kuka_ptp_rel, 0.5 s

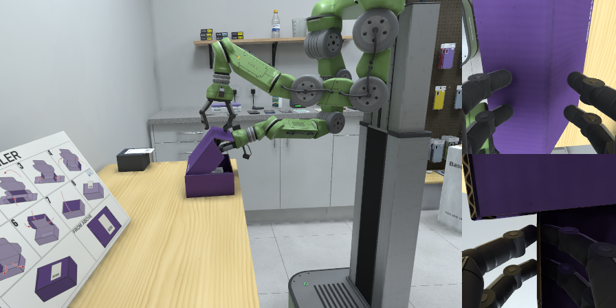R joints -24 -27 22 104 -38 -43 -24, 550 -112 114, 96 -6 -27, 8 99 7, 0, tips 18 -7 146, 18 7 146, -18 7 146, -18 -7 145. L joints -26 1 80 39 57 -150 -94, 527 -4 214, 15 0 -99, 99 0 15, 50, tips 18 33 147, 18 -33 147, -18 -33 146, -18 33 147. Torso joints 726. Base. Camera 552 1085 404, -6 -96 -26, -100 8 -4

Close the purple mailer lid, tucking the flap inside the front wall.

R: PTP_REL {A1 -0.02, A2 0.80, A3 -1.51, A4 0.86, A5 0.15, A6 -0.13, A7 -0.12}
R: GRIP(3.7)
R: SET_thumb({thumb_x -0.2, thumb_y -12.2, thumb_z 4.0})
R: SET_index({index_x -1.0, index_y 18.7, index_z 8.4})
R: SET_middle({middle_x -1.0, middle_y 22.7, middle_z 11.9})
R: SET_ring({ring_x -1.0, ring_y -15.2, ring_z 6.3})
L: PTP_REL {A1 2.94, A2 14.95, A3 -3.08, A4 -23.02, A5 8.20, A6 -2.57, A7 1.78}
L: GRIP(53.3)
L: SET_thumb({thumb_x 0.0, thumb_y 1.0, thumb_z 0.0})
L: SET_middle({middle_x 0.0, middle_y -0.9, middle_z 0.0})
L: SET_ring({ring_x 0.0, ring_y 0.9, ring_z 0.0})
